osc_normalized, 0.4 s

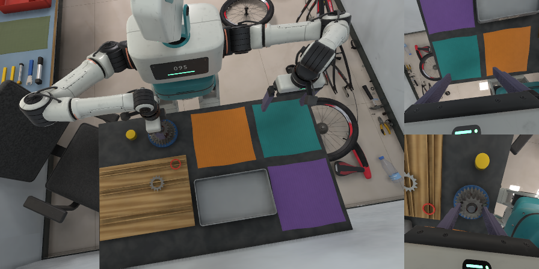R 290 -123 64, -1 0 -100, -100 0 1, 66. L 329 339 218, 0 0 -100, 0 -100 0, 128. Base. Camera 635 23 939, -32 2 -95, 15 99 -3

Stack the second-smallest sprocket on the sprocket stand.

[0.001, 0.001, -0.063, 0.000, 0.000, 0.000, 0.11, 0.000, 0.000, 0.000, 0.000, 0.000, 0.000, -1.00, 0.000, 0.000, 0.000]
